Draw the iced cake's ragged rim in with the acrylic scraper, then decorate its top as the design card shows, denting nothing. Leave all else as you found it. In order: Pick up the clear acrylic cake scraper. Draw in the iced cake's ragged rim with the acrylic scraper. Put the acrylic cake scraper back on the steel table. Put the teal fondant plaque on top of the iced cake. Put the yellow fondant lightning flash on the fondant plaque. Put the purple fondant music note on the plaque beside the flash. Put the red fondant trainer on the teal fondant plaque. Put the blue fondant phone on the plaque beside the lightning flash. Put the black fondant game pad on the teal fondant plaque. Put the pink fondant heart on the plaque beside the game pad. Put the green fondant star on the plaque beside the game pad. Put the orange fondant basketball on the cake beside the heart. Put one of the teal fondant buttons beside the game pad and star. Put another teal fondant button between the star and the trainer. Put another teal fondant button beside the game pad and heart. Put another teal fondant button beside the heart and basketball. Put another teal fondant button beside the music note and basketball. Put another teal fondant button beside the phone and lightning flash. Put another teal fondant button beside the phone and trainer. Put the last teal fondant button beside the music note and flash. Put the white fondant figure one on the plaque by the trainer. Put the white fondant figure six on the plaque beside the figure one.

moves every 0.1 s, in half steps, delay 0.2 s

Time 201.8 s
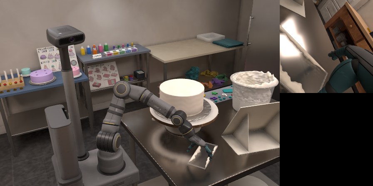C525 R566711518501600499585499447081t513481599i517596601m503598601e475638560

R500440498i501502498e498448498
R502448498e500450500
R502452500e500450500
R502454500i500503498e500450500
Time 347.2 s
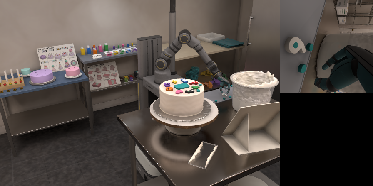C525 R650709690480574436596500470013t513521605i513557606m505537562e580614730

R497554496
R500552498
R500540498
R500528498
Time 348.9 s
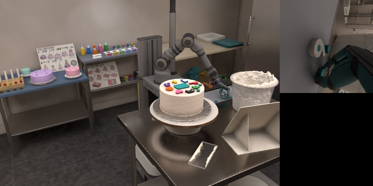C525 R649720689480574436595500470007t513525605i513552606m506537560e586620727

hold
Rm500500497
R500498498
R500492498
R500482498
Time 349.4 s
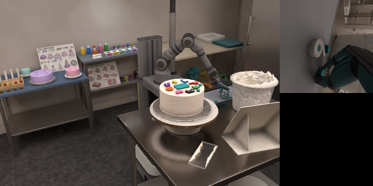C525 R649720689480574436595500470007t513525605i513552606m506537557e586620727

R498468498t501508498i501492498m500500499
R498458498t501506498i501494498
R498448498m500500501
R498448498
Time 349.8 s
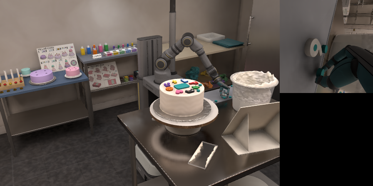C525 R649718689480574436596500470007t513525605i513552606m506537555e585619728

R498462498m500500502
R498480498
hold
hold
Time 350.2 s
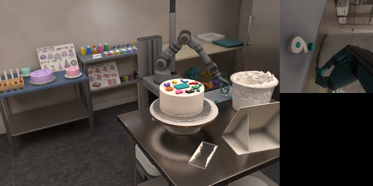C525 R649709689480574436596500470007t513525605i513552606m506537556e580614729

hold
R485484487
R470468473
R450446453500502500500
R436432443
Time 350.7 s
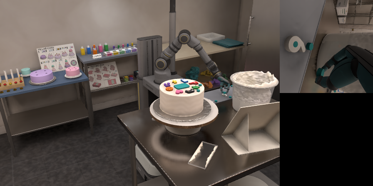C525 R649708689480574436596500470007t513525605i513552606m506537557e579614730

R423418430
R416408425500502500500
R411404422
R411404420
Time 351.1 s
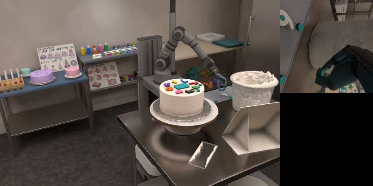C525 R639697680480574436595500470007t513525605i513552606m506537557e568607731

R411404420500502500500i501493498
R411404420500504500500t500508498
R411404420i501492498m500500499
R411404420t500509498i501491498
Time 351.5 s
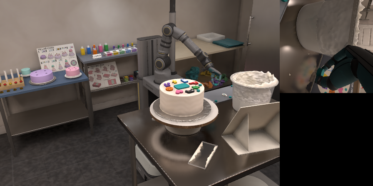C525 R623681667480574436595500469007t513525605i513552606m506537557e552601737

R413404419m500500498
R413404419500502502500
R412408417t501508498i501491497
R412414413
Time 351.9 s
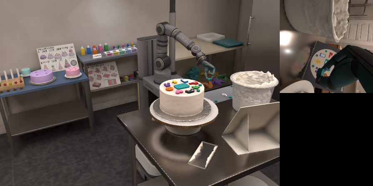C525 R607664653479574437595499467007t512525605i513552606m506537556e542600743

R413432401
R413452391500502500500
R417472378
R422486371
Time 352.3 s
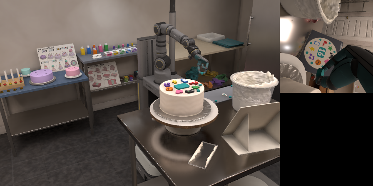C525 R592648638478575437594500467007t513525605i513552606m506537555e539600741

R425496366
R427502366
R427504366498502500500e549558378
R428506370e524570373
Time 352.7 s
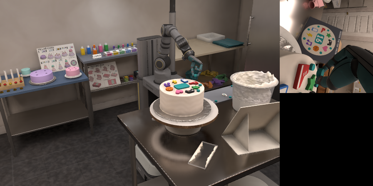C525 R578645616477575438594501466007t513525605i513552606m506537555e552602729

R433512379e500578378
R440520392e478580388
R451532416e473570416
R466544441
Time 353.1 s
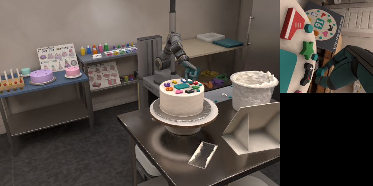C525 R565645593476575438594501465007t513525605i513552606m506537555e558614707

R482546469
R493538487
R497524496t501506498i501494498
Rt501506499m500500501
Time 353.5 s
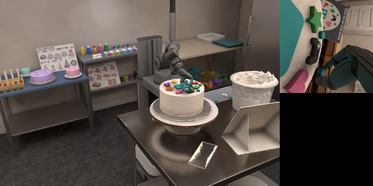C525 R558652581476575438594501465007t513525605i513552606m506537555e554625694

hold
Rm500500502
Ri501495499
hold
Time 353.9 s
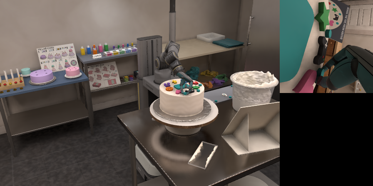C525 R557655581476574438594500465007t513525605i513552606m506537555e554625694

hold
R500498502
hold
hold
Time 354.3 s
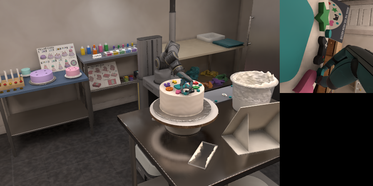C525 R558655581476574438594500465007t513525605i513553606m506537557e554625694

hold
R500500500t500504499i500495499
Rt500501500i500498500
Rt500499500i500501500
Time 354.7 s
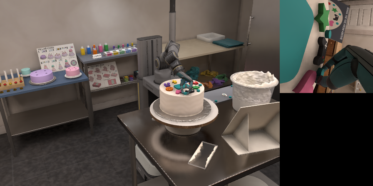C525 R558655581476574438594500465007t513525605i513553606m506537557e554624695

Rt500499500i500501500
Rt500498500i500502500
Rt500497500i500503500
Rt500495500i500505500m500500501
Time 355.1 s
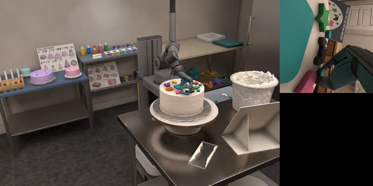C525 R558655581476574438594500465009t513524605i513554606m506537557e554624695

Rt500497499i500503499m500500502
Rt500499499m500501503
hold
R500496500t500501500m499500502
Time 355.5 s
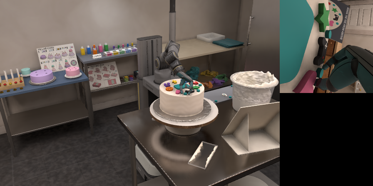C525 R558655581476574438594500465015t513520605i513558606m506537558e554624695

R500482502
R504464507m500500501
R514450530m500500501
R528448558500498498500m500500501
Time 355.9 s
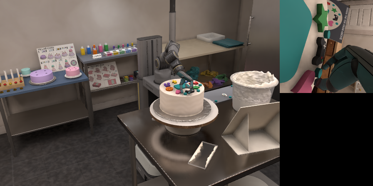C525 R558654581476574438594500465014t513521604i513558605m505537560e554624695

R545460593502496498500m500500501
R556476617i500499500m500500501
R563490632504494499500
R565496636504494501500
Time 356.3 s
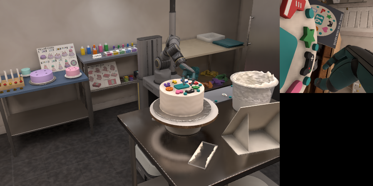C525 R563646592478574437594499466014t513521604i513558605m505537561e556616703

R565496636506492499500
R565498636506494499500
R565500634506494499500
R569504633506494499500
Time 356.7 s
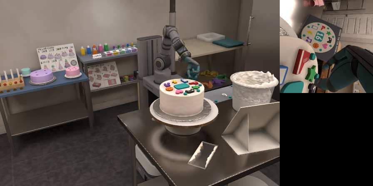C525 R575645616480575437595499469014t513521604i513557605m505537562e553603726

R574514628504492499500
R579524621504492499500
R584538614504494501500
R588550607504494501500
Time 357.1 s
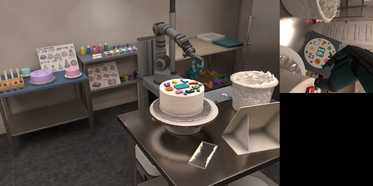C525 R588646639483577438596499473014t513521604i513557605m505537562e536600741

R591558602504494499500
R591562600504492499500
R591562598506494499500
R591564598506494499500
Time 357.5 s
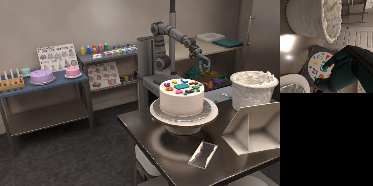C525 R603655659486578439597500477014t513521604i513557605m505537562e534600748

R593564600506494497500
R591564600504492497500
R591564600504492499500
R591562600504492499500
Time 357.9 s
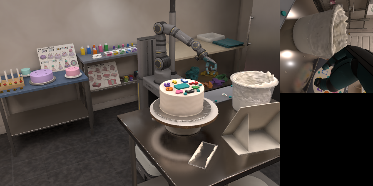C525 R620666676488579440598500480014t513521604i513557605m505537562e539600750

R593562600506494499500
R593562600506494497500
R593562600504494497500e573516416
R593562600504492497500e586528420
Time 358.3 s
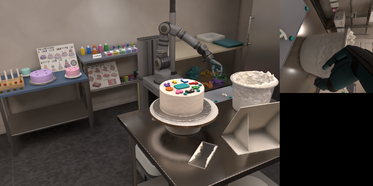C525 R636678694490581442599501484014t513521604i513557605m505537562e547600746

R591562600504492497500
R591562598504492497500
R590562596504494499500
R588562597504494499500
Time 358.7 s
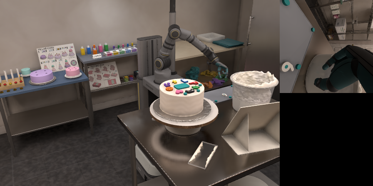C525 R653689712493582443599500488014t513521604i513557605m505537562e562604731

R586560595504494499500
R581556590504492497500
R572550578
R562542567502494500500
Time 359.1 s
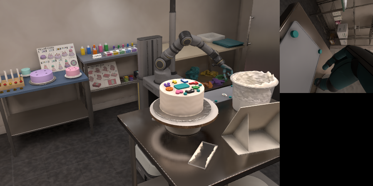C525 R669700729495583444600501492014t513521604i513557605m505537562e582616727

R549532552502496500500
R538524539502496500500
R523514522
hold
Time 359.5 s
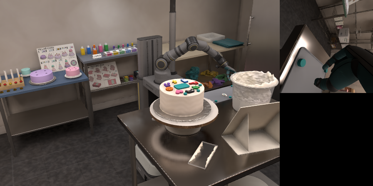C525 R680707741496584445600501494014t513521604i513557605m505537562e594628732

hold
hold
hold
hold
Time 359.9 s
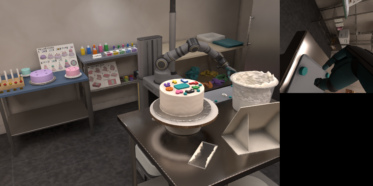C525 R682709744497584445600500495014t513521604i513557605m505537562e597631733

hold
R497496496
hold
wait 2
R500520498t500498500i500502500
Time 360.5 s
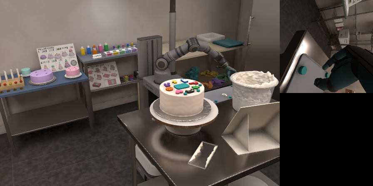C525 R682708743497584445600500495014t513521604i513557605m505537562e596631733

R500540498
R500554498
R498552498
R498540498
R498528498e509518496
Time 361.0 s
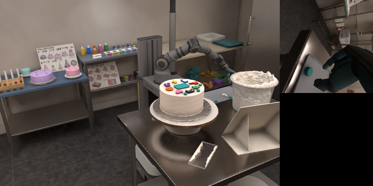C525 R682714743497584446600500495016t513520604i513559605m505537562e598633734

R500514498
hold
hold
hold
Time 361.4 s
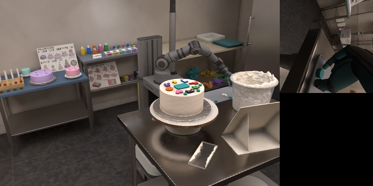C525 R682720743497584445600500495017t513519604i513559605m505537562e600637734

hold
Rt500503500i500498500
Rt500505500i500495500
Rt500505500
Rt500505500i500495500
Rt500504500i500495500
Rt500504500i500495500
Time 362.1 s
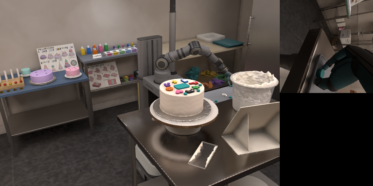C525 R682720743497584445600500495011t513523604i513556605m505537562e600637733

Rt500502499i500497499
Rt501506498i501494498m500499499
Rm500500497
Rt500504499i500497499
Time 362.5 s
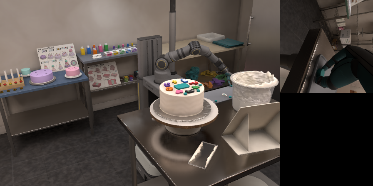C525 R682720743497584445600500495008t513525605i513553606m505537562e600637734

R498498498m500500497
R498492498m500500498
R498482498t500503499
R500468498
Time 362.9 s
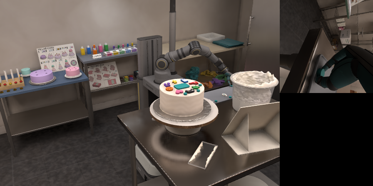C525 R682720743497584445600500495007t513525604i513553605m505537559e600637733

R500456498
R500448498
R498446498
R498462498
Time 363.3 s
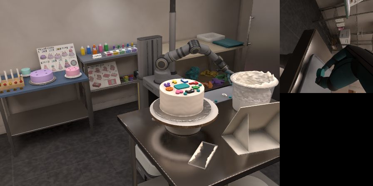C525 R682715743497584445600500495008t513525604i513553605m505537558e599634733

hold
R500494498
hold
hold
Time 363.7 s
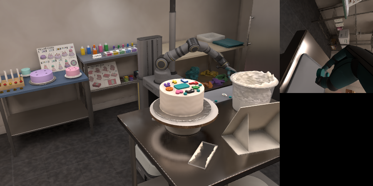C525 R682709743497584446600500495008t513525604i513553605m505537558e596631733

R484490483
R466478464500504500500
R445462439500508500500
R430450422500512500500
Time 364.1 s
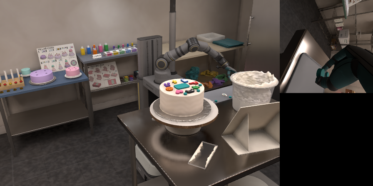C525 R681708742497584445600500495008t513525604i513553605m505537558e596630733

R419442408500514500500e420430469
R411438399500516500500
R406436394500518500500t500505499i501495499m500500499
R404434395500520502500
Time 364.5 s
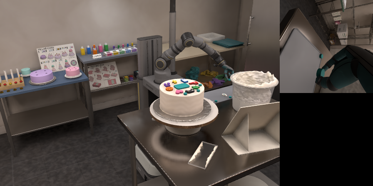C525 R669699729494584446599500489008t513525604i513553605m505537558e586619728

R404434395500520502500t501506499i501494498m500500498
R404434395500518502500t501507499i501493498m500500498
R404434393500518500500m500500498
R404432393500518500500
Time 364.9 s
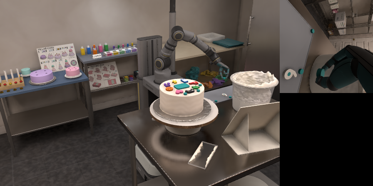C525 R652688711488584447598500478007t513525604i513553605m505537556e567607728

R404434393500520502500m500500499
R405434392500518502500
R406434394500518502500
R406432394498518500500
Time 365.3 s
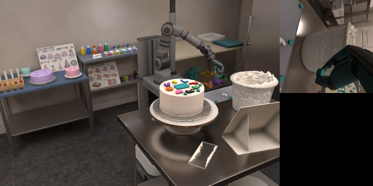C525 R635677692483584449595500468007t513525605i513553605m506537555e551601740

R406434394498518500500
R406434394500518500500
R406434394500518500500
R406434394500518500500
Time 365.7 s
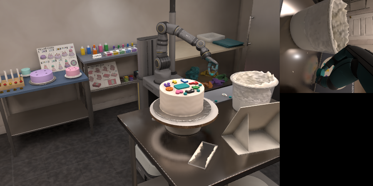C525 R618665674477584450591499458007t513525605i513553605m506537554e544600750

R404434393498518502500
R404436393500518502500
R403442391500518502500
R401450391500518500500
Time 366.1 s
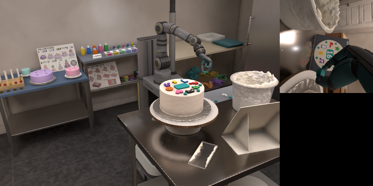C525 R601654656472584453586500448007t513525605i513553605m506537554e542600749

R400464387498518500500
R398476385498516500500
R396490384498516500500
R396498384498518500500
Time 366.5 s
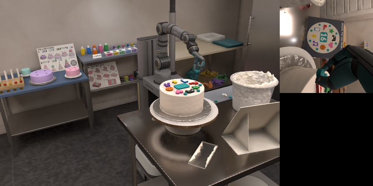C525 R583645637467584457579500439007t513525605i513553605m506537554e543600743

R396502384498518500500
R396504384498518500500
R396504384498516500500
R398504385498516500500
